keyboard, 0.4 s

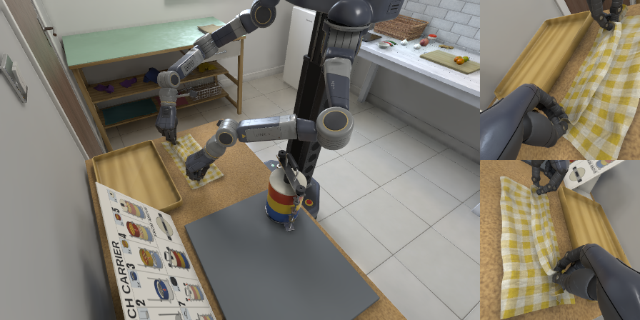R -266 673 835, 1 100 4, -9 5 -100, 0, tips 21 56 122, 23 70 125, 5 48 122, -10 43 56, -22 42 51. L -130 676 624, 5 100 1, 100 -5 0, 0, tips 16 -45 122, 21 -57 126, 5 -53 123, -10 -40 66, -21 -39 60. Base. Camera 707, 1 69 72, 100 -2 0

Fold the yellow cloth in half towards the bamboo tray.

R> d24 r24 w11 i6 e15 l1 L> d26 r27 w14 i1 q13 l6
